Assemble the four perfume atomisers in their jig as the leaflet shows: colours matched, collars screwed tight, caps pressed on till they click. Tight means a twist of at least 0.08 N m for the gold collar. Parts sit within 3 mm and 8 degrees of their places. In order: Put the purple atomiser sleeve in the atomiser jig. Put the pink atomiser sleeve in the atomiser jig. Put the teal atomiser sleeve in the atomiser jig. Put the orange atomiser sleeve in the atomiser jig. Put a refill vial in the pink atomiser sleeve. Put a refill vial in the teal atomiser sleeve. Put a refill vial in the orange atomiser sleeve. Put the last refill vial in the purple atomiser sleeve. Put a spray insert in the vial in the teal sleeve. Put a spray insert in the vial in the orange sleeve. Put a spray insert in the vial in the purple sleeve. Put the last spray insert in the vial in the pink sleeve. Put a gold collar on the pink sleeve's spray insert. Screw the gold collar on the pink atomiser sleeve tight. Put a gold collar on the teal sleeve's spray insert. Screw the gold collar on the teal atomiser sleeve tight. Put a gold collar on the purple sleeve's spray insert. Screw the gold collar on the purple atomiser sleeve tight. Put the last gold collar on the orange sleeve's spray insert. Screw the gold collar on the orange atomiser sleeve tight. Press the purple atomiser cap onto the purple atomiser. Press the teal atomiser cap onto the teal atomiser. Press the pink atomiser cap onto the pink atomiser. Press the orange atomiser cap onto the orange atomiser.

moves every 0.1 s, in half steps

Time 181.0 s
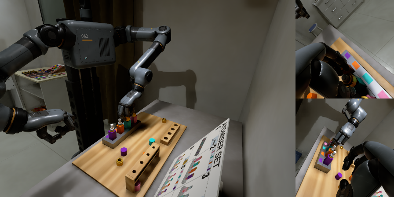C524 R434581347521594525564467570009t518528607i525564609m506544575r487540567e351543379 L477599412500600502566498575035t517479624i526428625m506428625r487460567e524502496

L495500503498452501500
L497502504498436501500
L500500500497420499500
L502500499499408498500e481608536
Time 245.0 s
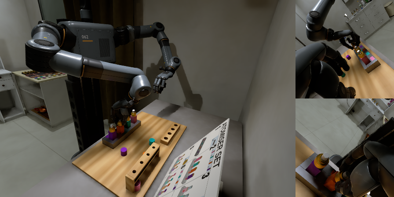C524 R469601398499600500412499548019t518528623i525565624m506563624r486543557e414521370 L518581457481594472550534580035t517480623i526427625m506428624r487460567e517493553

R498504496502608499500t501511497
R496502497502610499500e418496471
R496502497502612499500i500495499m500496499
R496502497502612499500t501511497
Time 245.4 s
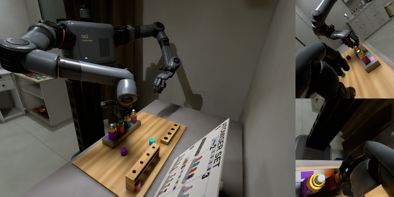C524 R469601397500600500474500597020t518528623i525565624m506563624r486543557e398521365 L518581456481594472550534580035t517480623i526427625m506428624r487460567e517493553

R495502498502612499500e402476483
R495502498500608500500
R496502500500596500500t501510498
R497502499501582497500
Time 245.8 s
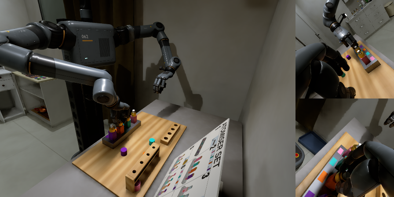C524 R468601398500600499551501586020t518528623i525566624m506564624r486543557e380515362 L518581456481594472550534580035t517480623i526427625m506428624r487460567e517493553

R497504499501574497500
R496504502502572499500
R496502505502568499500e446538513
R496502505502566499500
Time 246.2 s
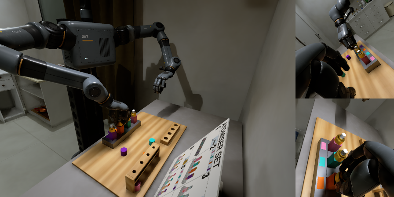C524 R468601398500600499587501549020t517528623i525566624m506564624r486543557e369517364 L518581457481594472550534580035t517480623i526427625m506428624r487460567e517493553

R496502502499576498500
R499504503499588498500
R499504503499598498500
R501502502499606498500
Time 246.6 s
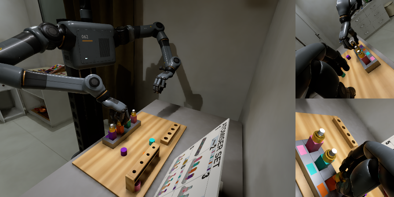C524 R468601399500600498599500487020t517528623i525566624m506564624r486543557e361535371 L518581456481594472550534580035t517480623i526427625m506428624r487460567e517493553

R501502502499610498500
R501502502500610500500
R501502502498590501500t500505499i500497499m500497499
R501500502498548501500t500501500i500499500m500499500e538538527
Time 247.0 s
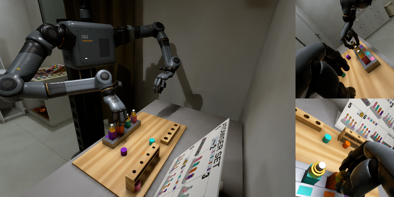C524 R468601399500600498563499422020t517528623i525566624m506564624r486543557e370556382 L518581456481594472550534580035t517480623i526427625m506428624r487460567e517493553

R499500503t500499500i500501500m500501500
Rt500499500i500502500m500502500
Rt500498500i500503500m500502500
Rt500497500i500503500m500503500
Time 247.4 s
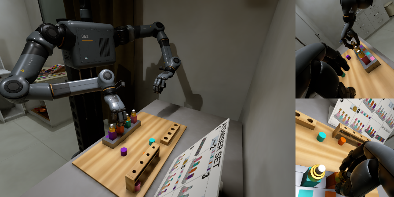C524 R468601399499600498557498418024t517526624i525568624m506566624r486543557e372557383 L518581456481594472550534580035t517480623i526427625m506428624r487460567e517493553

Rt500495500i500505500m500506500r500499503
Ri500503500r500498506
Rr500497507
Rr500499505
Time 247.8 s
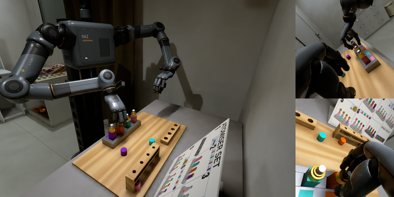C524 R468601399499600497557498418034t517522624i526572624m506572624r487541562e372557383 L518581456481594472550534580035t517480623i526427625m506428624r487460567e517493553

R501498497500480500500r500500504
R503494496503436501500
R501490497504402500500r500500502e442406443
R497490499504392500500e452392444
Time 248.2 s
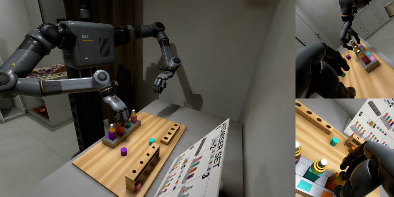C524 R469600399499600499586500449034t517521624i526572624m506572624r487540566e365546376 L519581457481594472550534580035t517480623i526427625m506428624r487460567e517493553

R497492499502394499500e474392453
R499496498502398499500e498396458
R499498498502404499500
R501498497502414499500
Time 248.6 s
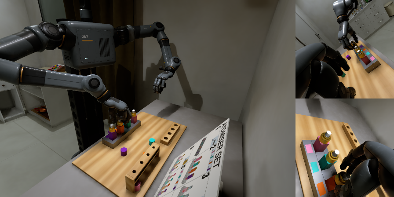C524 R468600399498600499597502523034t517521624i526572624m506572624r487540567e364525367 L518581456481594472550534580035t517480623i526427625m506428624r487460567e517493553

R500498496502422499500
R500498496501424502500
R501498497501422502500
R501498502501420502500
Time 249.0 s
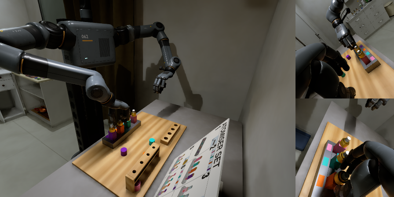C524 R468600398499600498568502573034t517521624i526572624m506572624r487540567e375515363 L518581456481594472550534580035t517480623i526427625m506428624r487460567e517493553

R501498502503412501500
R501498502503400501500
R501498502501392502500
R500498500499390503500
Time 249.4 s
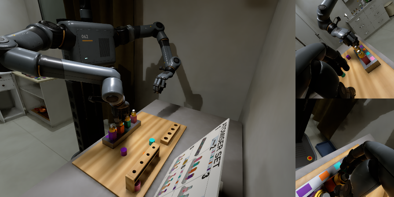C524 R468599398499600499502501600034t517521624i526572624m506572624r487540567e390520363 L518581456481594472550534580035t517480623i526427625m506428624r487460567e517493553

R501498502499390503500e593512520
R501500502501390502500
R500502500500388500500e585498527
R500504500498388501500
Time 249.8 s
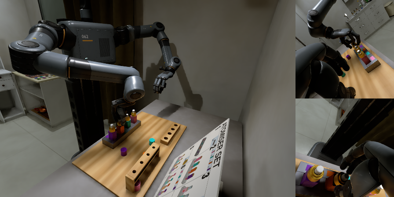C524 R468599398500600500435500576034t517521624i526572624m506572624r487540567e409522368 L518581456481594472550534580035t517480623i526427625m506428624r487460567e517493553

R502506499496390502500
R501508502498390501500e554486523
R501506502498414501500t500506500i500496500m500495500e543468516
R500502500498458501500
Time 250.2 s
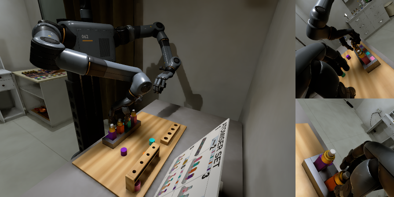C524 R469601398500600499400500500032t517522624i526571625m506571624r487540567e420518372 L518581456481594472550534580035t517480623i526427625m506428624r487460567e517493553

Ri500496500m500495500
R497502499t500504500i500496500m500495500
Rt500504500i500496500m500495500
Rt500499500i500495500m500495500
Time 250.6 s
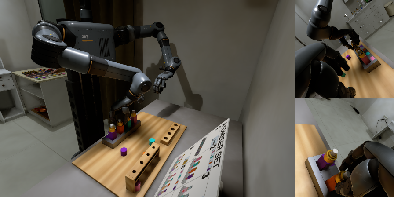C524 R469601397499600499400499496022t517527624i525566625m506565625r487540567e420518373 L518581456481594472550534580035t517480623i526427625m506428624r487460567e517493553

Rt501504499i500499500m500499499
Rt501509497i500499499m500498498r500500498
Rt501514497i500498499m500497498r500500497
Rt501511497i500496498
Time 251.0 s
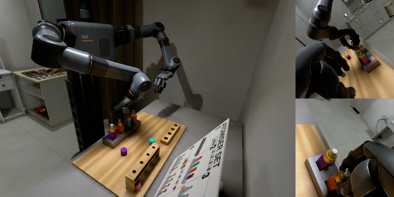C524 R469601397499600499400499496021t517529623i525567625m506565624r487540565e420518373 L518581456481594472550534580035t517480623i526427625m506428624r487460567e517493553

Ri500495499r500500497
Rt501509498r500500497
Rm500495498
Rr500500497
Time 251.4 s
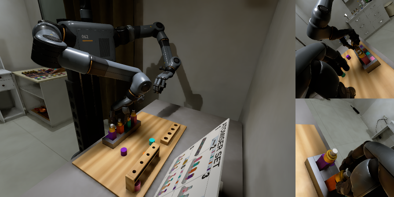C524 R469601397499600499400499496020t517529623i525566625m506565624r487540561e420518373 L518581456481594472550534580035t517480623i526427625m506428624r487460567e517493553

hold
R500500500500524500500
R500500500500568500500r500501498
R499500498500598500500e465504482
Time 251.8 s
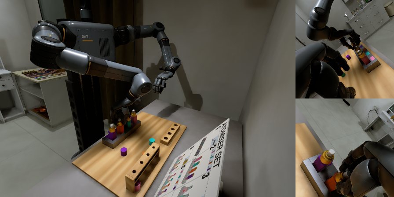C524 R469601398499600498402500520020t517528623i525566625m506565624r487541559e418519372 L518581457481594472550534580035t517480623i526427625m506428624r487460567e517493553

R496500497500608500500
R497500499500610500500r500501499
R498500501502610499500e426500472
R498500501502610499500
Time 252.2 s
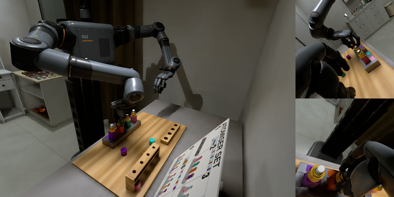C524 R468601398498600498447501585020t517528623i525566624m506565624r487542557e406520366 L518581456481594472550534580035t517480623i526427625m506428624r487460567e517493553

R499500498502610499500
R500500500501610497500e407480480
R498500501499610498500
R498500501499602498500
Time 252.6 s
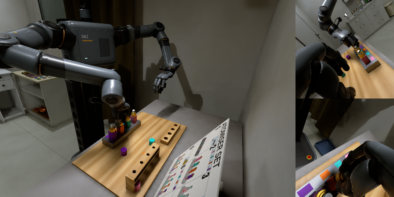C524 R468601398498600498517502599020t517528623i525566625m506565624r487542557e387516362 L518581456481594472550534580035t517480623i526427625m506428624r487460567e517493553

R498500501501588497500
R498500501501576497500
R498500501501572497500
R499500503501570497500e442532511
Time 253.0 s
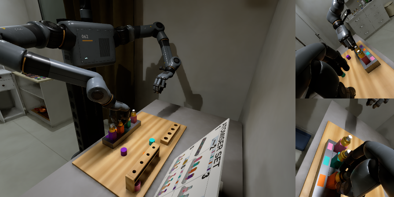C524 R468601398498600499578502563020t517528623i525566625m506565624r487542557e375512362 L518581456481594472550534580035t517480623i526427625m506428624r487460567e517493553

R500500504501568497500e437564518
R499500503499574498500
R499500503499586498500
R501500502499594498500
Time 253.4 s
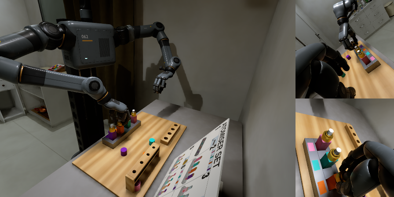C524 R468601399498600500599502510020t517528623i525566625m506565624r487542557e364527367 L518581456481594472550534580035t517480623i526427625m506428624r487460567e517493553

R503500501499602498500
R503500501497608499500
R501498502497610499500
R501498502497600499500t501507498i500497499m500497499
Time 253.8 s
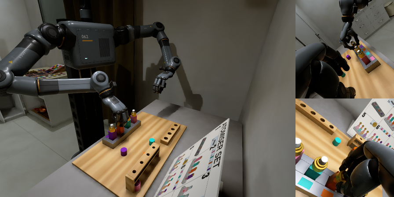C524 R469601399499600501577501436020t517528623i525566625m506565624r487542557e367549377 L518581456481594472550534580035t517480623i526427625m506428624r487460567e517493553

R501498502497560499500t500502500i500499500m500499500
Rt500499500i500501500m500501500
Rt500499500i500501500m500501500
R499498498498500501500t500498500i500502500m500502500
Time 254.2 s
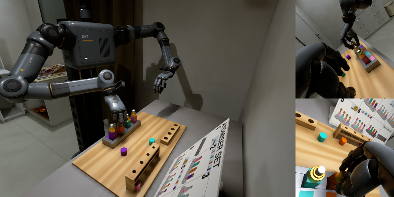C524 R469601399500600500558500418024t516527624i525567625m506566624r487542557e372556382 L518581456481594472550534580035t517480623i526427625m506428624r487460567e517493553

Rt500498500i500503500m500502500
Rt500495500i500505500m500505500r500499502
Ri500503500r500499505
Ri500502500r500498506
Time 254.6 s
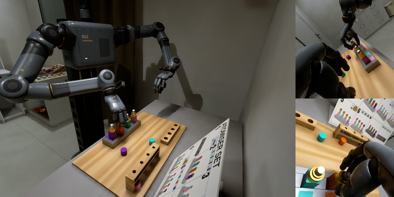C524 R469601399499600499558500418032t516523624i526572625m506571624r487541559e372556382 L518581456481594472550534580035t517480623i526427625m506428624r487460567e517493553

Rr500499506
R500498500500490500500m500501500r500500504e494486489
R500496500500450500500r500500503e468450467
R500492500500410500500
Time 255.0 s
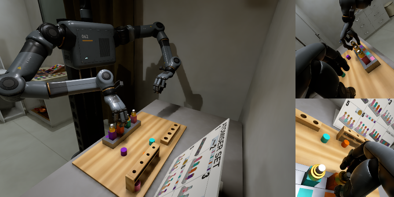C524 R469600399499600499570500429034t516521624i526572625m506572624r487540565e369552379 L519581457481594472550534580035t517480623i526427625m506428624r487460567e517493553

R498490501502394499500
R496492500502392499500
R497496499502396499500e493396458
R500498500503404501500
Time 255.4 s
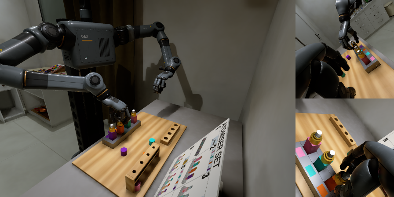C524 R468600399498600499600502500034t516521624i526572625m506572624r487540566e362531369 L518581456481594472550534580035t517480623i526427625m506428624r487460567e517493553

R503496496502412499500
R503496496502422499500
R501498497502428499500
R499498498500426500500
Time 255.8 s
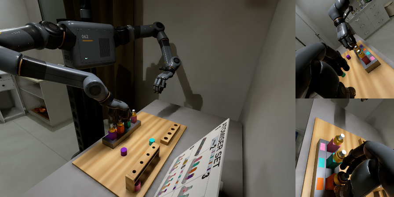C524 R468600398499600499582502558034t516521624i526572625m506572624r487540566e371515363 L518581456481594472550534580035t517480623i526427625m506428624r487460567e517493553

R500498500501424502500
R501498502501418502500
R502498504501406502500
R501498502501396502500
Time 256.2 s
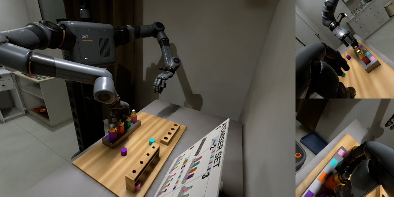C524 R468600398499600498532502595034t516521624i526572625m506572624r487540566e383517363 L518581456481594472550534580035t517480623i526427625m506428624r487460567e517493553

R501498502501390502500
R503498501501390502500e594514517
R502500504501390502500
R501500502499388503500
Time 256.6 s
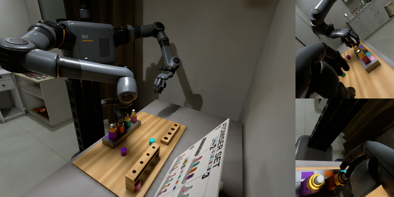C524 R468599397500600499452500588034t516521624i526572625m506572624r487540566e403521366 L518581456481594472550534580035t517480623i526427625m506428624r487460567e517493553

R501502502498390501500e579500528
R501504502498390501500
R500506500496390502500
R501508502498398501500t501503500i500497500m500497500e545484521
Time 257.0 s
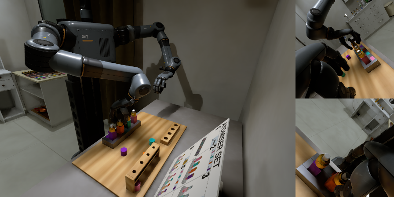C524 R469600397500600499403500524034t516521624i526572625m506572624r487540566e416521371 L518581456481594472550534580035t517480623i526427625m506428624r487460567e517493553

R501506502498436501500t501505500i500495500m500495500e532478512
R500502500t500505500i500495500
R500500500498496501500t500505500i500495500m500495500
Rt500504500i500495500m500495500
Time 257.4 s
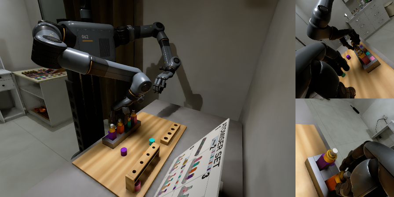C524 R469601397499600498400499496024t517526624i525567625m506567624r487540566e420518373 L518581456481594472550534580035t517480623i526427625m506428624r487460567e517493553

R498500501500500500500t500501500i499495500m500495500
R498500501t500501500i500499500m500499500
Rt501506498i500498499m500499499r500500499
Rt501511497i500497498m500498498r500500497
